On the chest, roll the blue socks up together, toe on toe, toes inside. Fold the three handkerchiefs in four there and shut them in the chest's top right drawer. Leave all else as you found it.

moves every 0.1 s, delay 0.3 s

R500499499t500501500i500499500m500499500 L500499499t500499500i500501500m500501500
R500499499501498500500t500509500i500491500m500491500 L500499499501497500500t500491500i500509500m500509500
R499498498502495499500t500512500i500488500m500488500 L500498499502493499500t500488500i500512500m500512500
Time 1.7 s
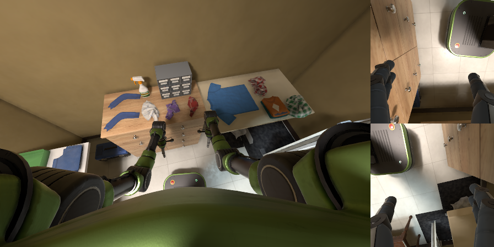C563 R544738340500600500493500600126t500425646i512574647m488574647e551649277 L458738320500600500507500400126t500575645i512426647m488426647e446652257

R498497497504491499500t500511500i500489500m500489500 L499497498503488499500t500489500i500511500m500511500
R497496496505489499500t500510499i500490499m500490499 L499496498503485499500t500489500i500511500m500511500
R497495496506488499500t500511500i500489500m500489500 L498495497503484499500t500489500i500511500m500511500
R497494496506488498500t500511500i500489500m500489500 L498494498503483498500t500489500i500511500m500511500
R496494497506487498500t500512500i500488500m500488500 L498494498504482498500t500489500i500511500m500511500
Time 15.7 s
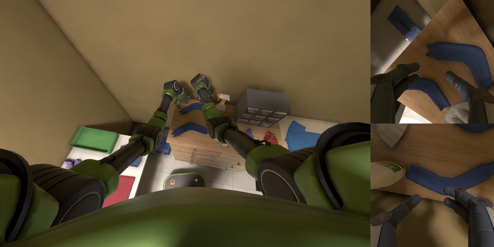C563 R540695401503600508401504490040t500471646i512528647m488528647e540629310 L496695391500600500587500550045t500532646i512470646m488470646e459633298

hold
hold
R499498499
hold
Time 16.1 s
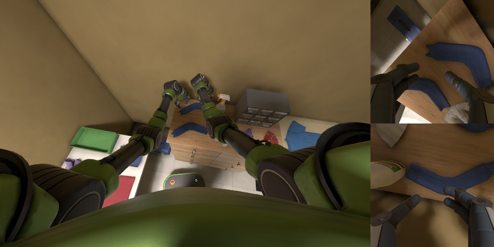C563 R540696401503600508401504490040t500471646i512528647m488528647e539629310 L495695391500600500587500550045t500532646i512470646m488470646e458632298

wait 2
R500500498
R500504498e500503502 L500504499e500502503
R500512498e500511502 L500512498e500510503
R500522499e500518503 L500522498e501518503
R500530499e500523504 L500530499e501523503
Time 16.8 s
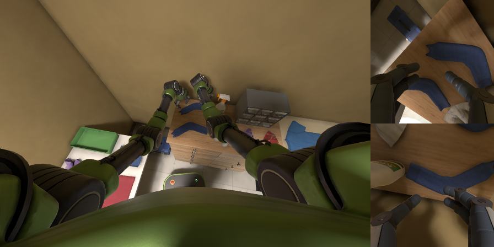C563 R540695401503600508401504490040t500471646i512528647m488528647e539629311 L495695391500600500587500550045t500532646i512470646m488470646e458632298

R500532499e499525504 L500532499e501526504
R500531499e500526503 L500532499e500526503
R500529499e500526503 L499529498e500527503
R500526498e500527502 L499526498e500527502
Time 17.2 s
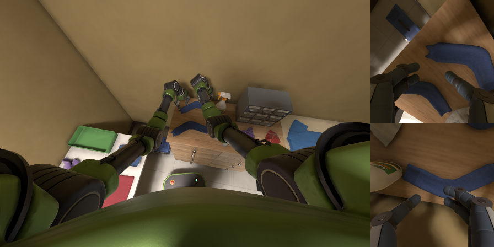C563 R540696401503600508401504490040t500471646i512528647m488528647e539627311 L496696391500600500587500550045t500532646i512470646m488470646e459631298

R500519498e500526501 L499519498e500526502
hold
L500504499
hold
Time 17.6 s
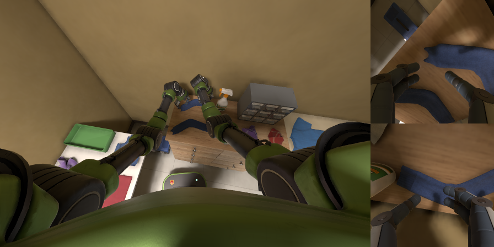C563 R540697401503600508401504490040t500471646i512528647m488528647e539627311 L495697391500600500587500550045t500532646i512470646m488470646e459631298

hold
hold
R504506500 L501505501
R508512501 L502512504
R513519502 L504518507500501500500
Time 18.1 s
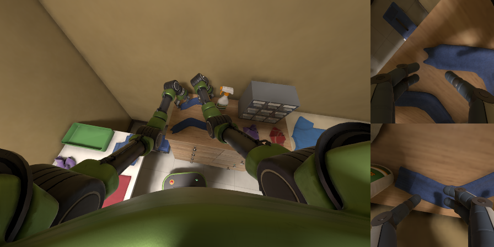C563 R540695401503600508401504490040t500471646i512528647m488528647e539629311 L496695391500600500587500550045t500532646i512470646m488470646e458632298

R516521503 L505522508
R517522503 L505522509
R515520502501499500500 L504520508500501500500
R510513501 L503513505
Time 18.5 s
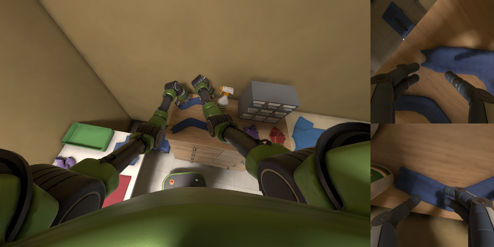C563 R542699402503600508401504490040t500471646i512528647m488528647e540628312 L496699393500600500587500550045t500532646i512470646m488470646e459631300

R505507499
hold
R500500498500500500500
R500499498
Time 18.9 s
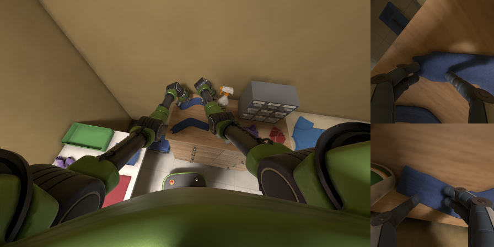C563 R546705403503600508401504489040t500471646i512528647m488528647e542626314 L498705395500600500587500549045t500532646i512470646m488470646e461625306

hold
hold
hold
hold
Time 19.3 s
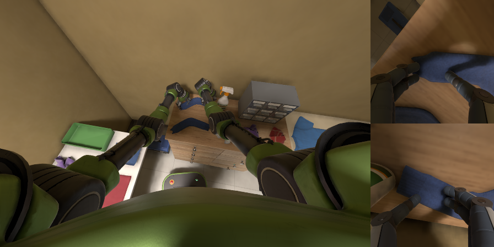C563 R547706403503600508401504489040t500471646i512528647m488528647e542626314 L498706396500600500587500549045t500532646i512470646m488470646e461624307

R500498497 L499498497
hold
hold
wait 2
R500499499
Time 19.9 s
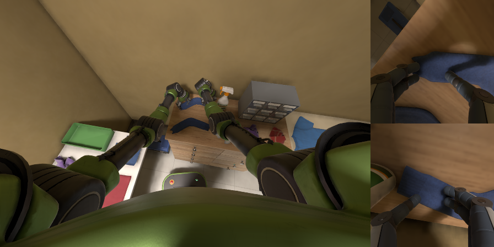C563 R547706403503600508401504489040t500471646i512528647m488528647e542626314 L498706396500600500587500549045t500532646i512470646m488470646e461624306

R500501499 L499501499
R500502499 L499502499
R500503498 L499503499
R500503498 L499503498
R500503498 L499503498
R500503499 L499503498
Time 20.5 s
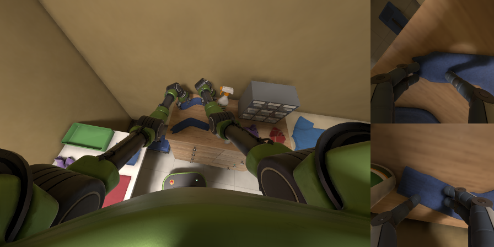C563 R547706403503600508401504489040t500471646i512528647m488528647e542626314 L498706396500600500587500549045t500532646i512470646m488470646e461624307

R500503499 L500503498
L500503498
L500504498
Ri500501501 L500504498
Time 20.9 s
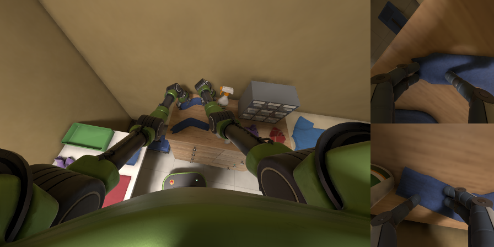C563 R547707403503600508401504489040t500471646i512528646m488528647e542625315 L498707396500600500587500549045t500532646i512470646m488470646e461623307

hold
hold
Lm500501501
Ri500502502 Li500500501
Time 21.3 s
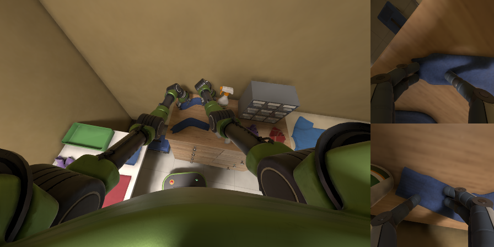C563 R547707404503600508401503489040t500471646i512527646m488528647e542625316 L498708396500600500587500549045t500531645i512469646m488469646e462622309

Lt500502501
hold
R500502498
Lt500502500
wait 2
Rt500505500i500495500m500495500 Lt500496500i500506500m500505500
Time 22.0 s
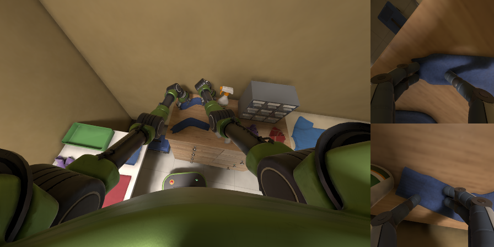C563 R547707404502600508401503489040t500471646i512527647m488528647e542624317 L498708397500600500587500549045t500531646i512470647m488469647e462622310

L499503498
Rt500505500i500495500m500495500 L499502498t500495500m500505500
Rt500505500i500495500m500495500 Lt500495500i500506500m500505500
Rt500505500m500495500 Li500505500m500505500
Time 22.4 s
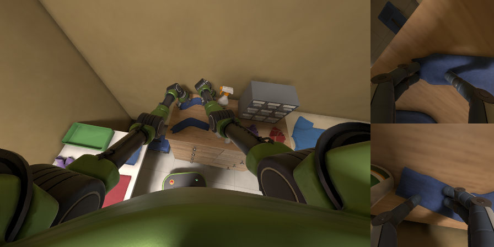C563 R547707404502600508401503489036t500473646i512526647m488526647e542625316 L498708397500600500587500549042t500530645i512472647m488471647e462622310

Rt500505500i500496500m500495500 Lt500496500i500505500m500505500
Rt500505500i500496500m500495500 Lt500496500i500505500m500505500
Rt500505500m500495500 Lt500496500i500505500m500505500
R501502498t500505500i500496501m500495500 Lt500496500i500505500m500505500
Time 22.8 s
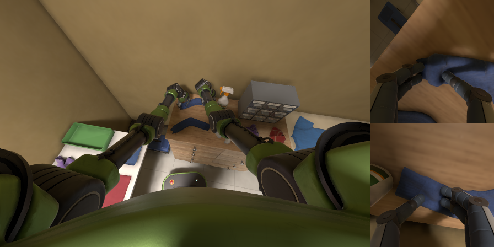C563 R547707404502600508401503489026t500478646i512522646m488521647e542625316 L498708397500600500587500549033t500526645i512477647m488475647e462622309

Rt500505500m500495500 Lt500496500i500505500m500505500
Rt500505500i500496501m500495500 Lt500495500i500505500m500505500
Rt500505500i500495500m500495500 Li500505500m500505500
Rt500505500i500498500m500495500 L499503497t500495500i500505500m500505500
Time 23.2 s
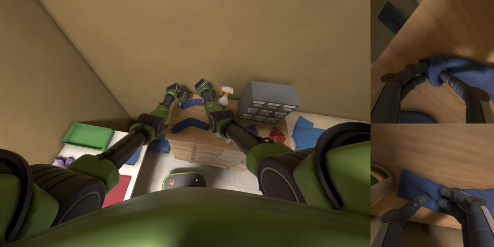C563 R547707404503600508401503489016t500484646i512519646m488515647e542625316 L498708396500600500587500549024t500523645i512483647m488481646e461622309

Rt500506500i500501500m500495500 Lt500495500i500505500m500505500
Rt500506500i500501500m500495500 Lt500501500i500506500m500505500
Rt500506500m500494500 Lt500501500i500506500m500505500
Rt500505500i500501501m500494500 Li500506500m500505500
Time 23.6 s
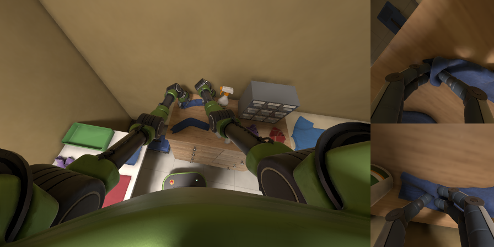C563 R547707404502600508401503489005t500491646i512517646m488509647e542625316 L498708397501600500587499549015t500520646i512489647m488487646e461622309

Rt500502499m500498499 L499502497i500506500m500505500
Rt500517490i500487496m500485492 L499502497i500505500m500505500
Rt500530478i500475489m500474484 Lm500505500
R501502498t500537469i500468484m500467478 Lm500505500
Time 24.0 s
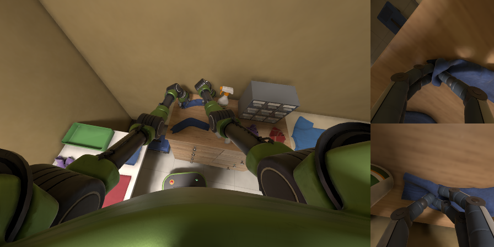C563 R547707404503600509401504489000t500496646i512518646m488506648e542625316 L498708397501600500587499549009t500520645i512496647m488493647e461622309

R501501498t500532473 Lt500485494i500512494m500510495
R501501498t500528476i500473486m500474482 Lt500470485i500523486m500521487
R501501499t500518484i500481489m500483489 Lt500462475i500529478m500527480
R500500499i500482490 L499501497t500465477i500529479m500525482
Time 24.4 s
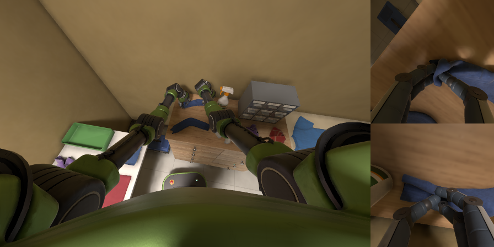C563 R547708403503600508401504489000t500511637i512509643m488494641e542625316 L498708396501600500587499549004t500520645i512500647m488499646e461622309

R500500499 L499501497
R500501499t500519484 Li500528480
R500503499 L499502497
R500503498m500482488
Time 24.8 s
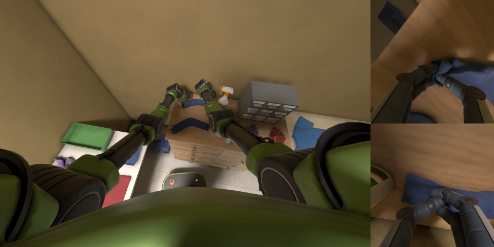C563 R547709403503600508401504489000t500513636i512504641m488491640e542624316 L498708396500600500587500549000t500514643i512503645m488502644e461623308

R500504498t500519483
R500503498
R500502498i500485492
hold
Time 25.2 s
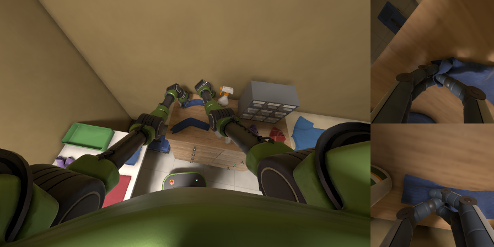C563 R547709404503600508401504489000t500513636i512502640m488491640e542623317 L498708396500600500587500549000t500514643i512503645m488502644e461622309

hold
L499503497
R501502498
L499502497
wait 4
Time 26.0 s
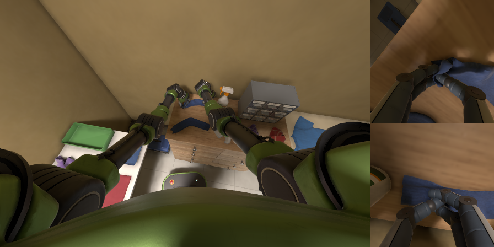C563 R547709404503600508401504489000t500513636i512501639m488491640e542623318 L498708396500600500587500549000t500514643i512503645m488502644e462622309

hold
hold
L499503497
hold
hold
L499502497
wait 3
R500497497499501501500 L499500497
R500493496498502501500 L499498496
R500488496498503501500 L499495496
R500484495497504501500 L499493495
R500482495497504501500i500485492 L498491495500500501500
R500483495497503501500 L498491495
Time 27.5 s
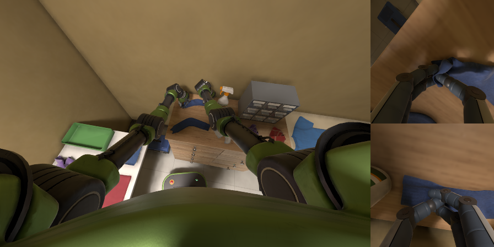C563 R547709403502600507401503490000t500513636i512502640m488491640e542623317 L498708396500600500587500549000t500514643i512503645m488502644e461623308

R499488496498502501500 L499492497
hold
Rt500511490i500489495m500488493
Rt500510491i500491495m500489493
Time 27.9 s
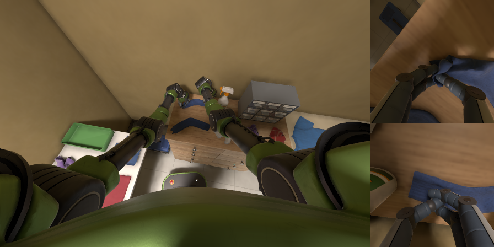C563 R547704402502600504400502494000t500513636i512501640m488491640e542624316 L497706395499600500587500549000t500514643i512503645m488502644e461625306

Rt500505495i500495498m500493495
Rt500503497i500497499m500495496
Rt500503498i500498500m500496497 L499499498
R500499498500502500500t500493503i500506503m500506501 L496500499
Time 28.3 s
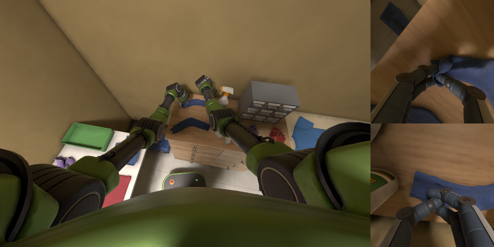C563 R547703402501600503400501495000t500512636i512501640m488492640e542624316 L497705395499600500587501549000t500514643i512503645m488502644e461626305

R499499497500503500500t500472508i500520506m500524506 L493500499
R498499497499505500500t500458509i500530507m500530506 L490501500
R498499496499505501500i500532508m500536507 L488501500
R497498497499506501500t500464507m500534507 L486501500
R497498496499506501500t500486501 L486501500
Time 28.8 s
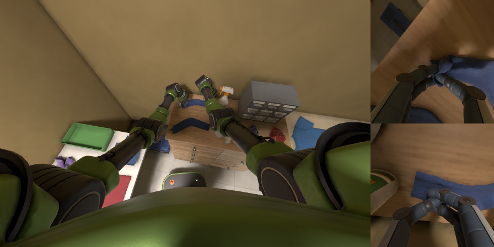C563 R547703402501600503400501497000t500507636i512501640m488496639e542623317 L496706395499600500587501549000t500514643i512503645m488502644e460626305

R497498496499506500500i500503500 L486501500
R497498496499506500500i500500499 L487501500
R498499496499506500500m500501500 L487501500
R498498497499506501500 L488500500
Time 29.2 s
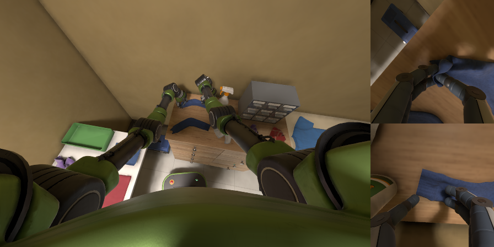C563 R546703401500600502400500503046t500468645i512532648m488530646e542621318 L492706395499600500587501549000t500514643i512503645m488502644e459626305

Rt500501500
hold
hold
Ri500499499m500499500
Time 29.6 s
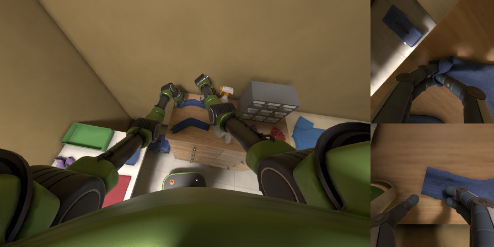C563 R545703401500600501400500510047t500467645i512531647m488531646e541619321 L488707396499600500587501549000t500514643i512503645m488502644e457626305

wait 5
R500498497
hold
hold
R500498497
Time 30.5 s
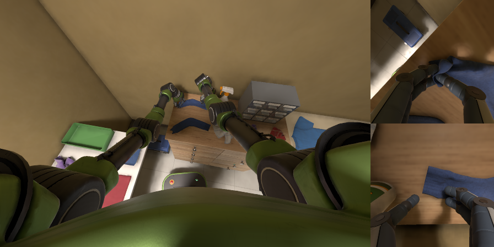C563 R545703401500600500401500511045t500468645i512530646m488530646e541618321 L488707396499600500587501549000t500514643i512503645m488502644e457626306

hold
hold
hold
R498501495500502500500t500503500i500498500m500498500
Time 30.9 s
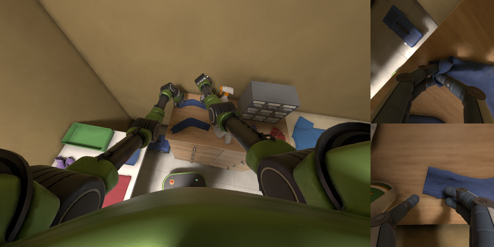C563 R545703400500600500401500511045t500468645i512530646m488530646e541618321 L488707396499600500587501549000t500514643i512503645m488502644e457626306

R496503492500505499500t500510498i500492499m500493499
R493505489500508499500t500502500i500498500m500498500
R492506488500510499500t500512497i500490498m500490498
R492506488500510500500t500497501i500502501m500501501
R493505488500509500500i500503501
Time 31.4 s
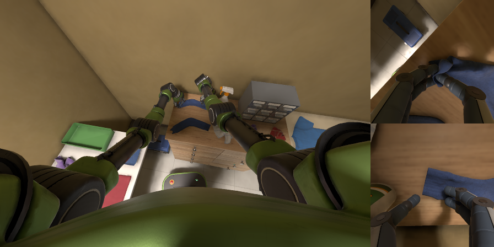C563 R545704400500600500401500512040t500471645i512528646m488528646e541618321 L488707396499600500587501549000t500514643i512503645m488502644e456626306

R495503491500506500500m500505501
hold
hold
hold
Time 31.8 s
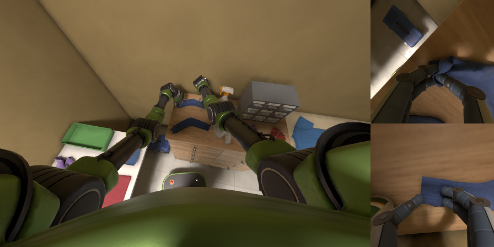C563 R542706397500600500403500523035t500474645i512525646m488525646e540617321 L488707396499600500587501549000t500514643i512503645m488502644e457626306

hold
R500499497
R500500497
R500502497
R500503497
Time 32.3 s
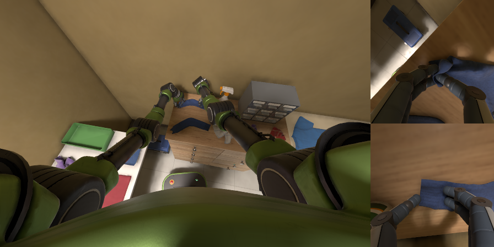C563 R541707396500600500403500525039t500471645i512527647m488528646e539617322 L488707396499600500587501549000t500514643i512503645m488502644e457626306

R500503497
R501503497i500501500
hold
Rm500501501
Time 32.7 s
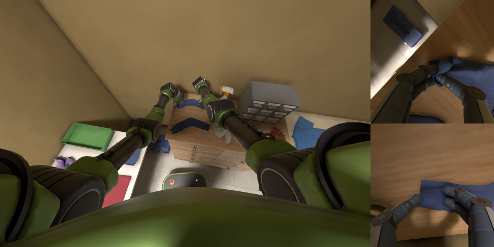C563 R541708396500600500403500525039t500471645i512527646m488528646e539615323 L488707396499600500587501549000t500514643i512503645m488502644e457626306

Ri500502501
Ri500503501
Rm500502501
hold
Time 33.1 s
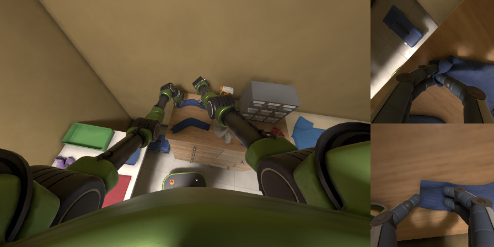C563 R541708397500600500403500525038t500471645i512526646m488527646e539611326 L488707397499600500587501549000t500514643i512503645m488502644e457626306

Ri500504502m500503502
Re498489507 L503499499
L508499498500501499500
Ri500505502 L514499498
L517499498
Rm500504502 L516498498
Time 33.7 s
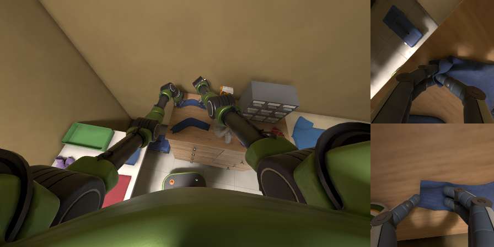C563 R541708397500600500403500525039t500471645i512527646m488527646e539611327 L488707397499600500587501549000t500514643i512503645m488502644e457626307

hold
hold
Ri500505501
Rm500504501
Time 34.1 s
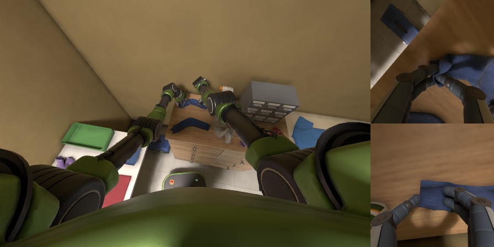C563 R541708397499600500403499525039t500471645i512527646m488527646e539608328 L493707396500600500588500548000t500514643i512503645m488502644e459625307

Rm500505501
Ri500505501
hold
L500500499
hold
L500500500
L500500500
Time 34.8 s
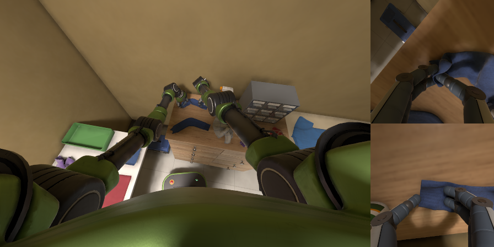C563 R541708398499600500403499525040t500471645i512528646m488528646e538608328 L494706396500600500588500548000t500514643i512503645m488502644e459625307

Ri500505502m500505502
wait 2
R500502494t500505500i500496501m500496501
R500501494i500495500m500495500
R501500494t500505500i500495500m500495500
Rt500505500i500495500m500495500
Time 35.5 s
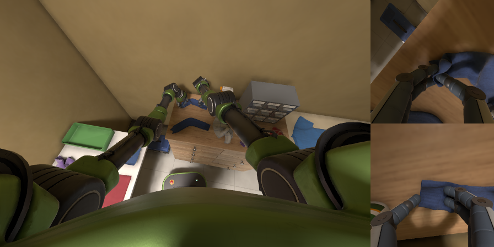C563 R541708398499600500403499525040t500471645i512528647m488528647e538608328 L494707396500600500588500548000t500514643i512503645m488502644e459625307

Rt500505500i500495500m500495500
Rt500505500i500495500m500495500
Rt500505500i500495500m500495500
Rt500505500i500495500m500496500
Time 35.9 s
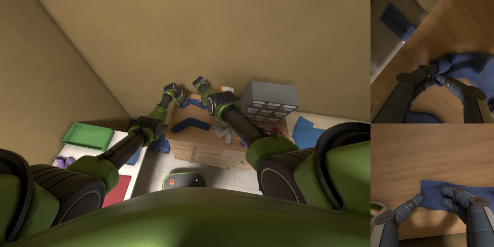C563 R541708397500600500403500525029t500477645i512524647m488523647e539609327 L494707396500600500588500548000t500514643i512503645m488502644e459625307

R501501495t500505500i500496500m500496500
Rt500505500i500496500m500496500
Rt500505500i500496500m500496500
Rt500505500i500496501m500496501
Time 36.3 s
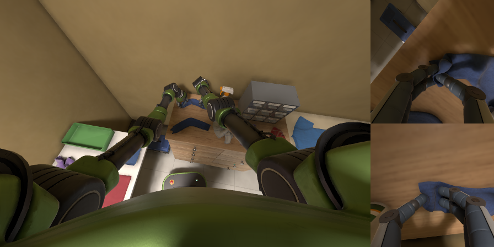C563 R541708397500600500403500525018t500483645i512518646m488518646e539613324 L494707396500600500588500548000t500514643i512503645m488502644e459625307

Rt500505500i500496501m500497501
Rt500505500i500496501m500496501
R502502494t500505500i500495500m500496500
Rt500505500i500495500m500495500
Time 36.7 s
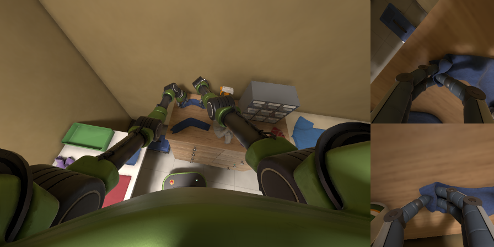C563 R541708397500600500403500525007t500489646i512513646m488513646e539612325 L494707396500600500588500548000t500514643i512503645m488502644e459625307

R502501494t500506500i500495500m500495500
Ri500495500m500495500
Rt500502499i500494500m500499500
Rt500508496i500495498m500495498
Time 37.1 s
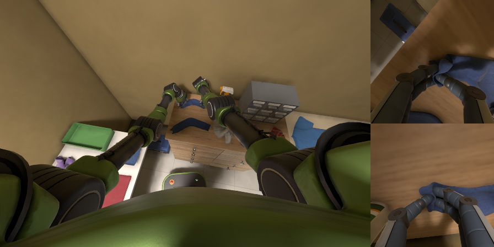C563 R541708397500600500403500525000t500493646i512509647m488510647e539612325 L494707396500600500588500548000t500514643i512503645m488502644e459625307

Rt500516492i500489495m500489495
Rt500523487i500484492m500483492
R501501495t500525485i500482491m500482491
Rt500524486
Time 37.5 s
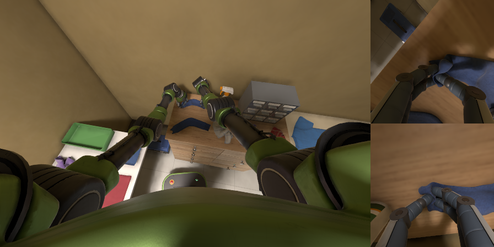C563 R541708397500600500403500525000t500494647i512507647m488509647e539613325 L494707396500600500588500548000t500514643i512503645m488502644e459625307

Rm500482492
R501501495
hold
hold
hold
